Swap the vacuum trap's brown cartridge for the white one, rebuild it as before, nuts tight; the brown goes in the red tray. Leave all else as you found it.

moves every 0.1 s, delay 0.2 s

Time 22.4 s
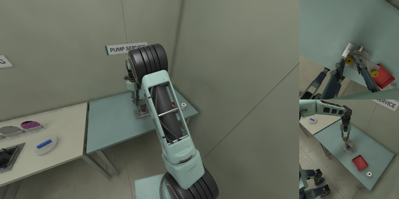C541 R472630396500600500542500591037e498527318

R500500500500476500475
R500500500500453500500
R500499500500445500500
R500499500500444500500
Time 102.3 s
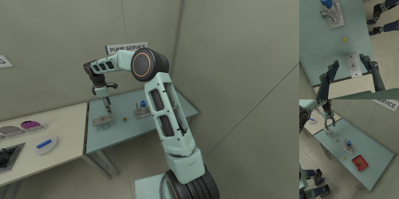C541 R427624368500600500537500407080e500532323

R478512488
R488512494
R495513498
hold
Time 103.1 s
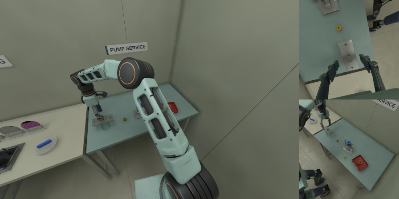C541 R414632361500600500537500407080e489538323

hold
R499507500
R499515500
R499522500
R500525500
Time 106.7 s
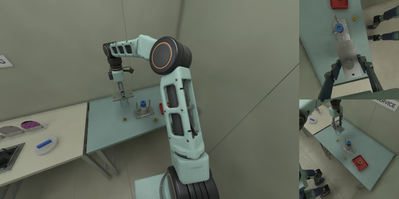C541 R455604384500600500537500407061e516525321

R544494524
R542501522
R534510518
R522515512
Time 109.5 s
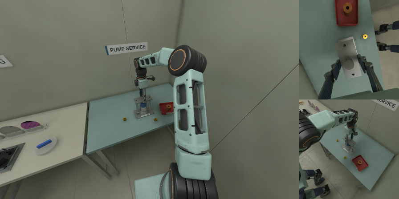C541 R485629401500600500537500407061e530532329

R500500499
hold
R500498500
hold
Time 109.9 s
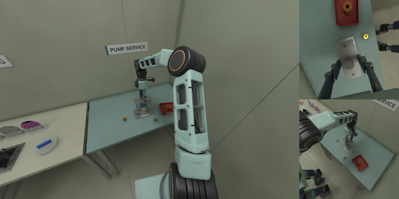C541 R485631401500600500537500407061e529532330

hold
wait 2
R500499500
R501500500
R501502500
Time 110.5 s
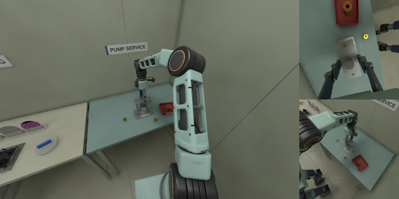C541 R485631401500600500537500407061e529533330

R500502500
R500502499
R500502499
R500502500
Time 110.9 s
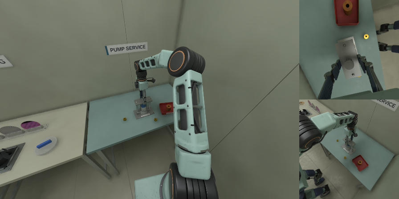C541 R485633401500600500537500407061e529533331

R500502500
R500502500
R501501499
hold
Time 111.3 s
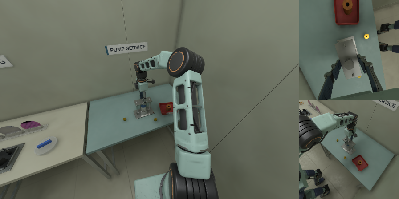C541 R485635401500600500537500407061e529534331

hold
R500502500500500500517
R500501500
R500500500
R500496499
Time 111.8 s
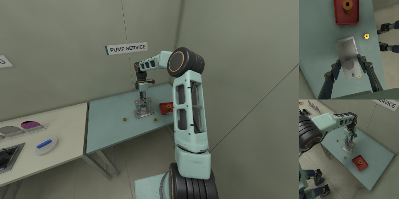C541 R485635401500600500537500407063e529534331

R500488499
R500479500
R500473500
R501471499499499500466
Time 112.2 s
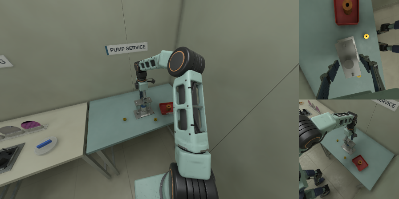C541 R485633401500600500537500407078e529533330

R506474495500498500500
R513480489500496500500
R524485480500493500500
R532491473499490500500
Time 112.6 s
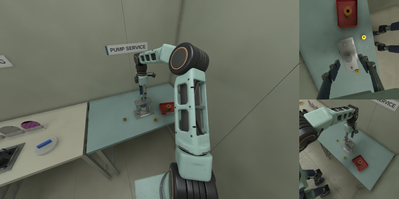C541 R486621400500600500539500408066e530529327

R535503471499489500500
R533516472499488500500
R528530476499488500500
R523540480500487500500
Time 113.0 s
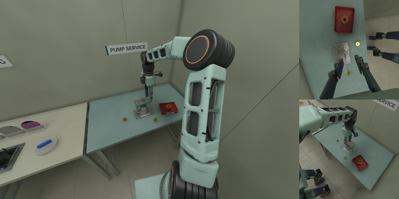C541 R499618390500600500551500414044e538520316

R517548485500487500500
R511551490500487499500
R507551494500489499500
R504548496500490500500
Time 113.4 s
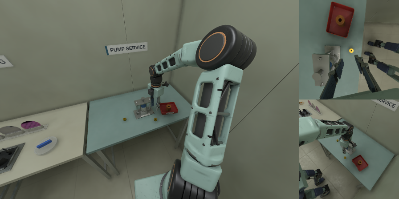C541 R509634381500600500566501425044e544519314

R502538498500494500500
R500525500500497500500
R499512500
R500503500
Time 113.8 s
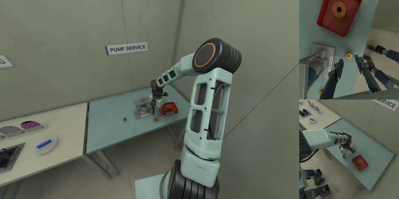C541 R511654379500600500576500435044e546527322

R500500500
hold
hold
hold
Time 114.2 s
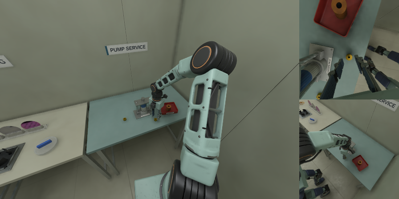C541 R511658379500600500577500436044e546528324

R500509500
R501518500
R501521500
R500516500
R500509500
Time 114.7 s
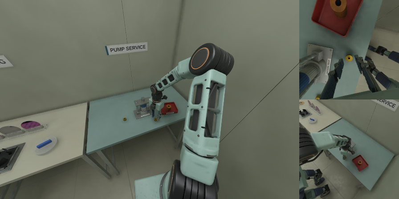C541 R511661379500600500577500436044e545530326

hold
hold
R500500500500500500460
R500500500500500500460
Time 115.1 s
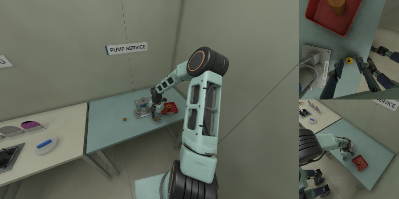C541 R511666379500600500577500436044e545533328

R500500500500500500460
R500500500500500500468
hold
hold
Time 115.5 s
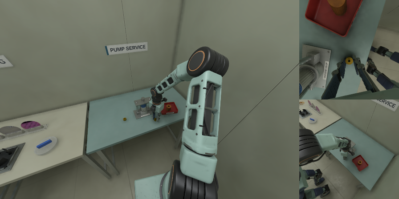C541 R511666379500600500577500436027e545533328

hold
hold
hold
hold
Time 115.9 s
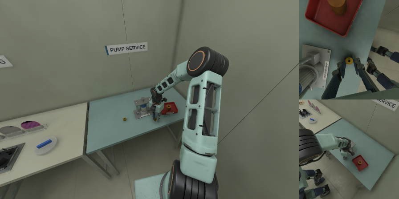C541 R511666380500600500577500436026e545533328

R500501500
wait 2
R500491500500499500500
R499479501500496500500e506492490
R499466503500491500500
R498457505500486500500
R496454509500483500500
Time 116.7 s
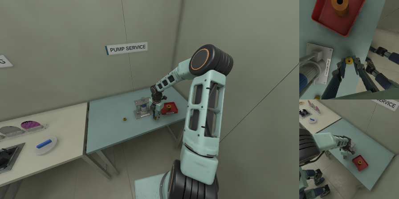C541 R511660380500600500579500439026e546531326

R495457511499483500500
R494460514499482500500
R493462515499482500500
R492462517500482500500
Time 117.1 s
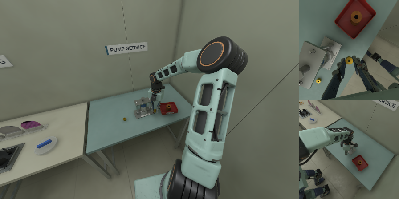C541 R509641384500600500592500461026e548525320

R491464520500482500500
R489465523500482500500
R488467524500482500500
R488469526500483500500
